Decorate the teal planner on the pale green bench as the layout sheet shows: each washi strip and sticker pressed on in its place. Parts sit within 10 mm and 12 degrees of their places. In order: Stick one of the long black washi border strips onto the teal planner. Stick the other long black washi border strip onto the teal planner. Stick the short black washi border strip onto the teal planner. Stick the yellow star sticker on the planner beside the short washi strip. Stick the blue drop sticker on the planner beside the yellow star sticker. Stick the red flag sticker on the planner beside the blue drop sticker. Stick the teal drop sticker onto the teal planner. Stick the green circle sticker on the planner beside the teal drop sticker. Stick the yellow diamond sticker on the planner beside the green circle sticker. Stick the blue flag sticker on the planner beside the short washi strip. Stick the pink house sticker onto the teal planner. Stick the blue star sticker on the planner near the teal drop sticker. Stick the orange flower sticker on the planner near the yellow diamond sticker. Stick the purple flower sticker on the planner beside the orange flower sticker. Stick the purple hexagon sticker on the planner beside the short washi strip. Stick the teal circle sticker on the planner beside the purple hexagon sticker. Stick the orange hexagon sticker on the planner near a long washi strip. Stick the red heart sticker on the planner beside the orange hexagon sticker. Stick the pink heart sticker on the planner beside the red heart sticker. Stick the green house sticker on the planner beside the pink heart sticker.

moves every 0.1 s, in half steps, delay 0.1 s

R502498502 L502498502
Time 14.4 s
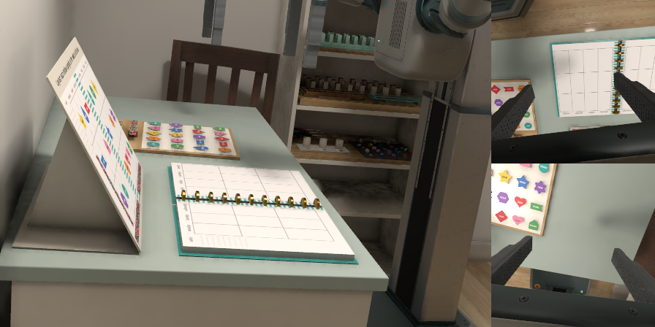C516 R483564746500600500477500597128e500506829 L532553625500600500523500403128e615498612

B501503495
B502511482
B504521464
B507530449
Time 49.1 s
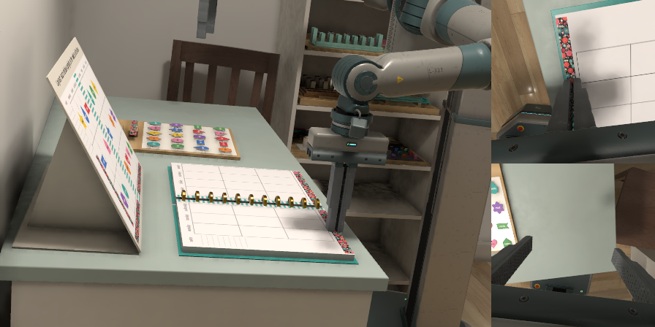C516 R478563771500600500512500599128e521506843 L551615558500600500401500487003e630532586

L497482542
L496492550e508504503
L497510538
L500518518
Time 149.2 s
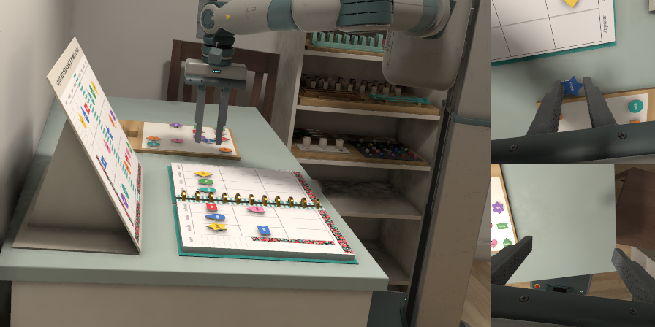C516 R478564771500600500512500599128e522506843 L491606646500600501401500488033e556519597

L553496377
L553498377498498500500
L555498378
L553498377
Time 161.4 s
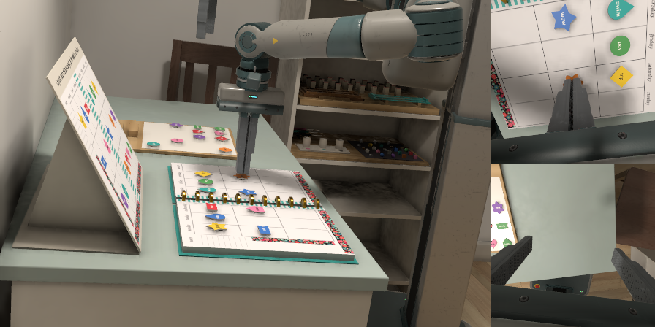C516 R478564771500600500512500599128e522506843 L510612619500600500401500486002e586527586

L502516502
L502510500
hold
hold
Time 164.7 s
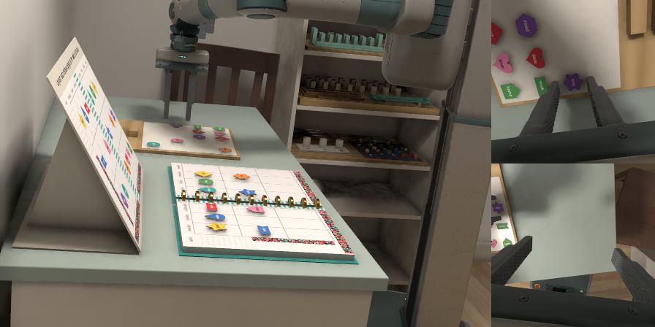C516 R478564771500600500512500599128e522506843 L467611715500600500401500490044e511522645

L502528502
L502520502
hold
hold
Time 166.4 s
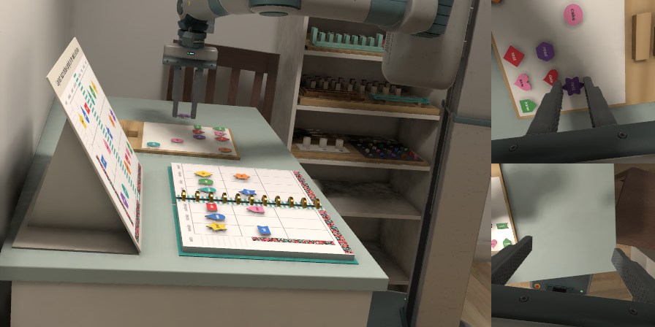C516 R478564771500600500512500599128e522506843 L474607702499600500401499489034e517519634

L561496380
L561498380498498498500
L563498383e589504410
L561498382e593500417
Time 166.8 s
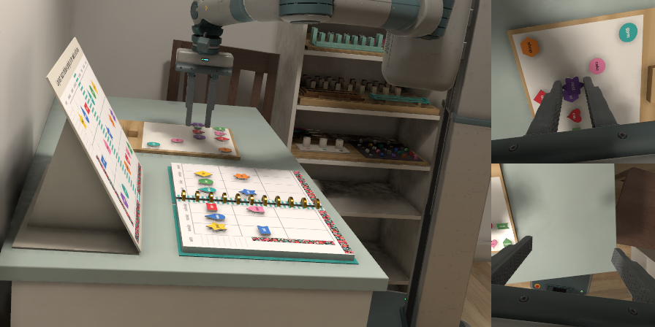C516 R478564771500600500512500599128e522506843 L484606681500600500401500488034e531519616

L561498382500498500500
L561498382
L561498380
L561498380
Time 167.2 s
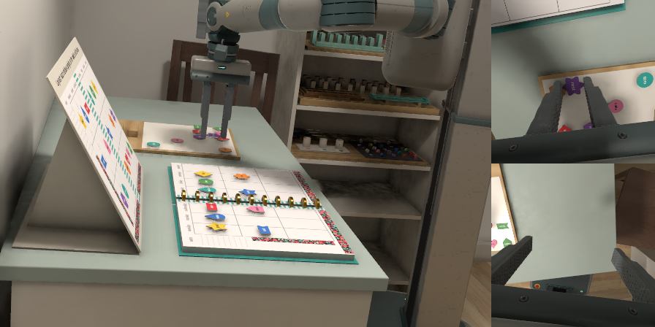C516 R478564771500600500512500599128e522506843 L494606661499600501401500487034e549520602

L561500380
L558506384498498500500
L555516392
L542530418
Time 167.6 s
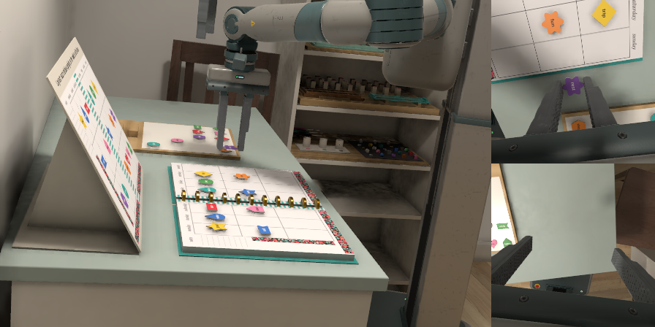C516 R478564771500600500512500599128e522506843 L504607640499600501401500487034e569524591

L526542449
L513538479
L505526495
hold
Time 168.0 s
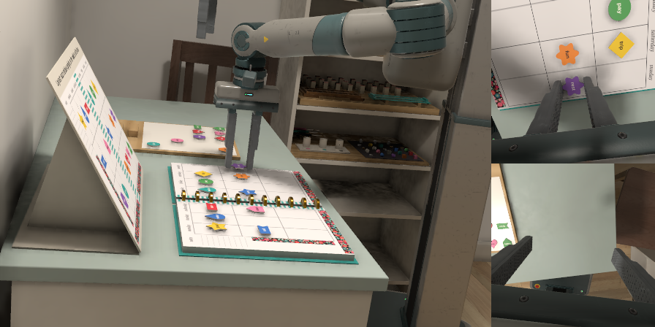C516 R478564771500600500512500599128e522506843 L508614631500600500401500487034e579526588

hold
hold
hold
hold
L502498502500500500510
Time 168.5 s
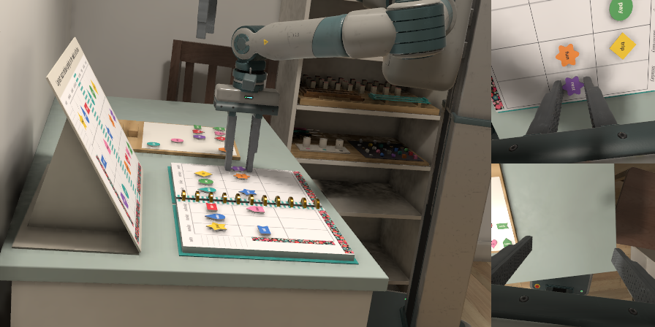C516 R478564771500600500512500599128e522506843 L508615631500600500401500487034e579526588

L502498502500500500508
hold
L504490500
L504482500
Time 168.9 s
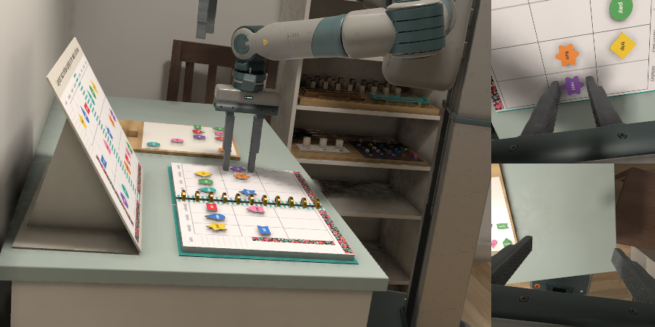C516 R478564771500600500512500599128e522506843 L508615631500600500401500487042e579526588

L502480502
L502484502
L502490502
hold
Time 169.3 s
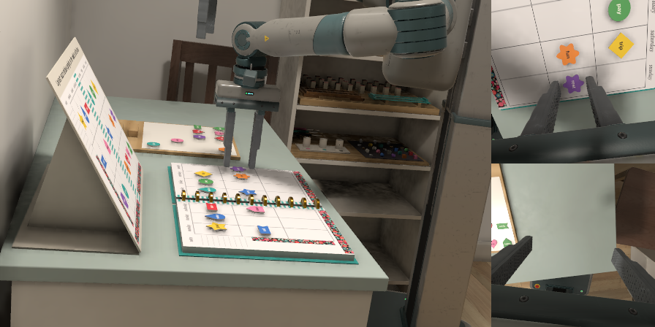C516 R478564771500600500512500599128e522506843 L508612631500600500401500487042e579526588

hold
L502496502500500500465
hold
hold
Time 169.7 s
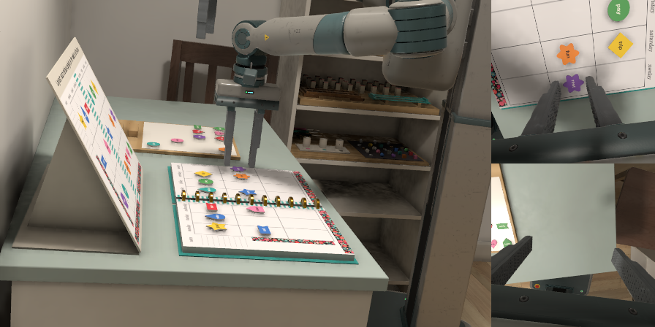C516 R478564771500600500512500599128e522506843 L508612631500600500401500487027e579526588

L502496500
hold
L502500500
L502506502
L502514502
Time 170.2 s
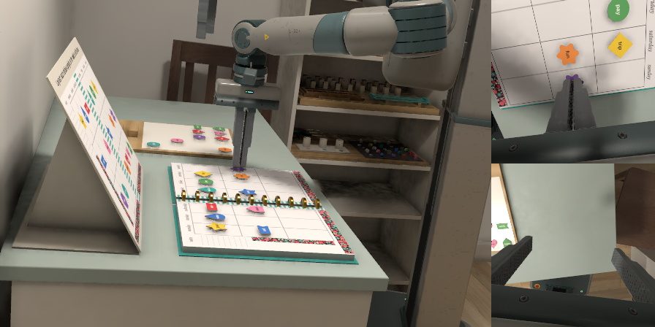C516 R478564771500600500512500599128e522506843 L508612631500600500401500487004e580526588

L502518502
hold
hold
hold
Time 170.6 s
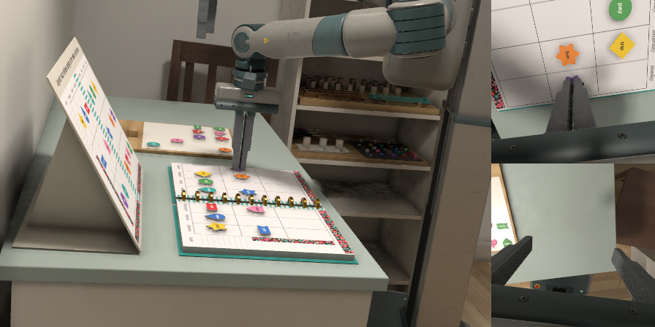C516 R478563771500600500512500599128e522506843 L508614631500600500401500486004e579526588

hold
L499486508
L496466520
L482454552e456484515
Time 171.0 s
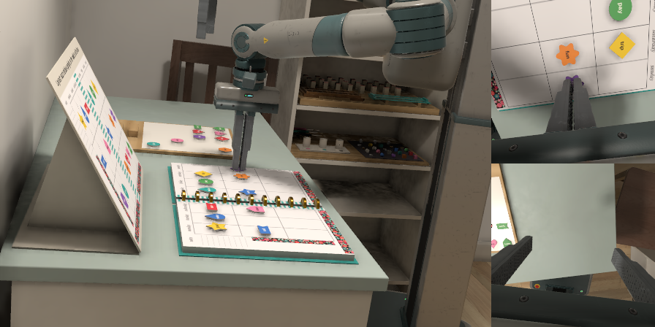C516 R478564771500600500512500599128e522506843 L508613631500600500401500486004e579526588

Re498498496 L469456587500502500535e422476527
L458472616e392472541
L450486627
L450494629500502500500
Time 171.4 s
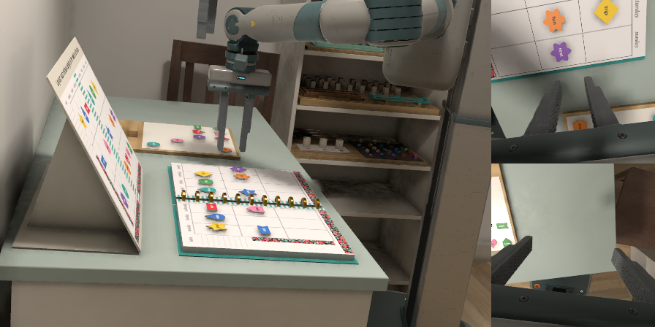C516 R478564771500600500512500599128e522506843 L502607646500600500401500487039e569523591

L452498629
L454498629
L452498631
L452500631
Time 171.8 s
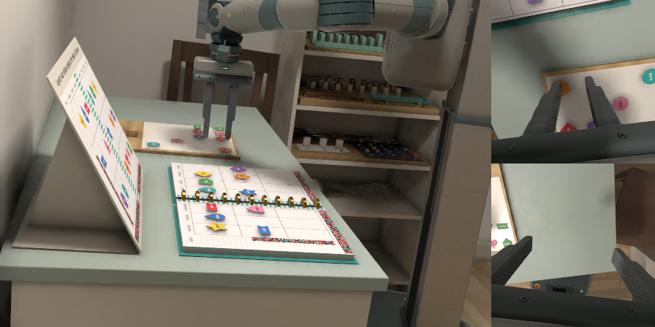C516 R478564771500600500512500599128e522506843 L493607668500600500401500488039e548520602

L452504627500502500500e396496592
L461514606e415498582
L472524579
L487522545502502502500
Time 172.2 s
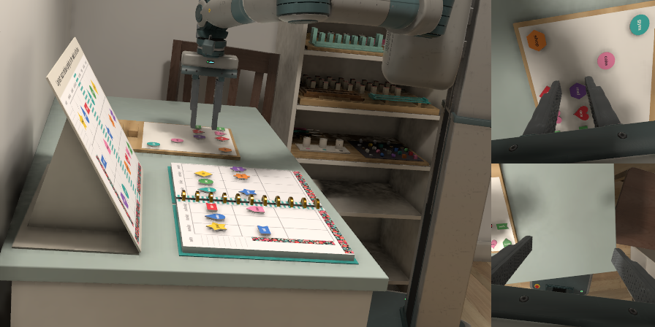C516 R478564771500600500512500599128e522505843 L485609688501600499401501489039e530519617

hold
L499502506
hold
hold
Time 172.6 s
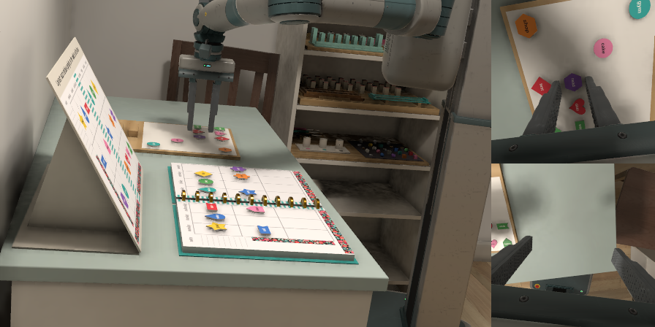C516 R478563771500600500512500599128e522506843 L484611692500600500401500490039e526521622

L502510502
L502522502
L504526500
L502520500
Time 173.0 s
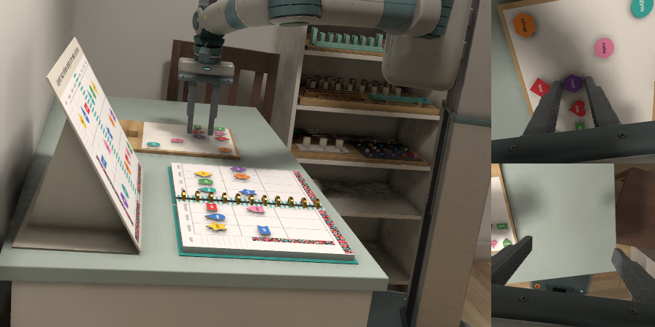C516 R478564771500600500512500599128e522506843 L484614692500600500401500490039e526522622

hold
L502504502
hold
L502498502500500500485
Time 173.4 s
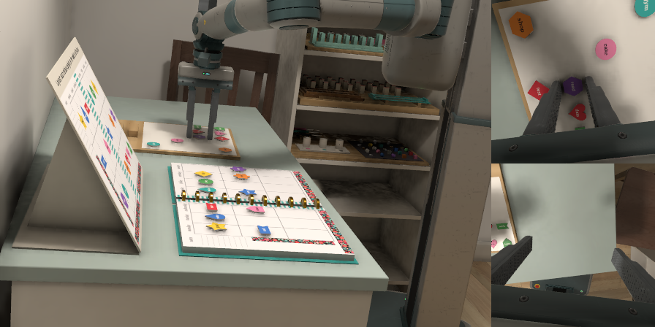C516 R478564771500600500512500599128e522506843 L484616692500600500401500490039e526523622

hold
hold
hold
L502494500
L504476498
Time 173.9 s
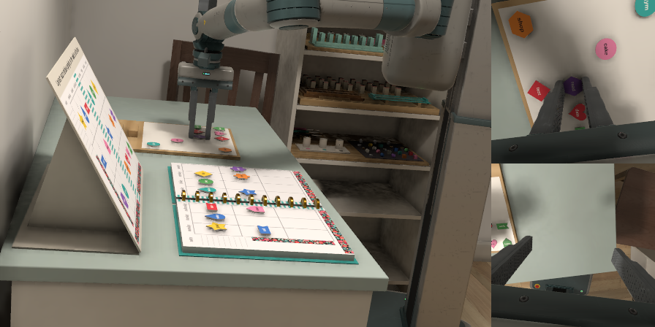C516 R478564771500600500512500599128e522506843 L484616692500600500401500490028e526523622

L507458489
L519446458
L533450423
L545464395500498500500e580486423
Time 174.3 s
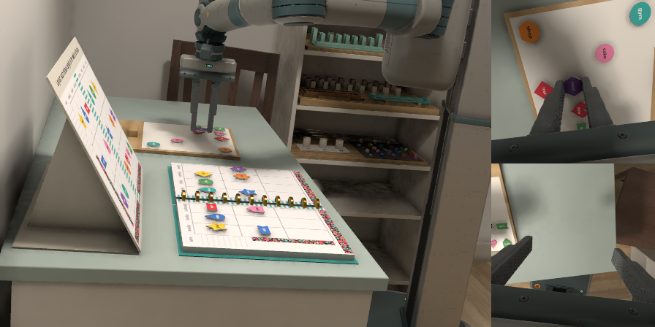C516 R478564771500600500512500599128e522506843 L485609688500600500401500490028e528521620

L551482381
L551492377
L551498377
L551498377
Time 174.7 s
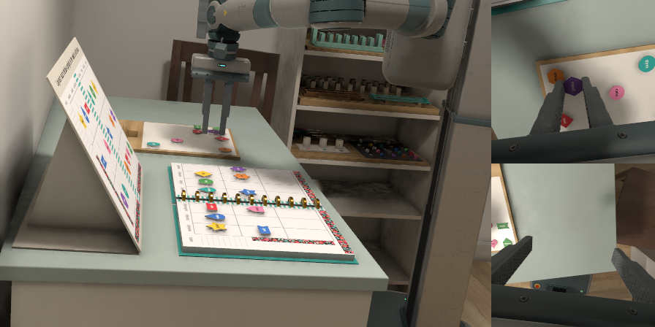C516 R478564771500600500512500599128e522506843 L493606668499600501401500489028e544520605

L551498377
L551498375
L551498375498498500500
L551498375
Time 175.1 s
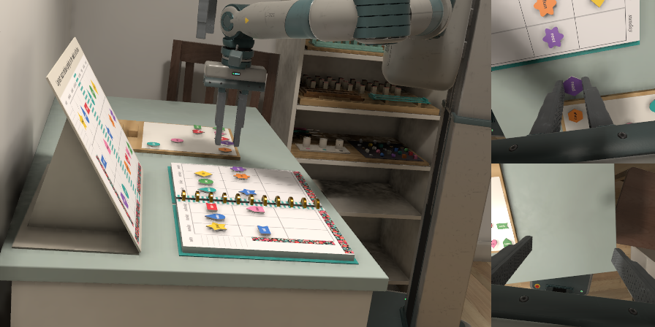C516 R478564771500600500512500599128e522506843 L502606646499600501401500489028e564523593

L551498377
L551498377
L551496375
L551496375
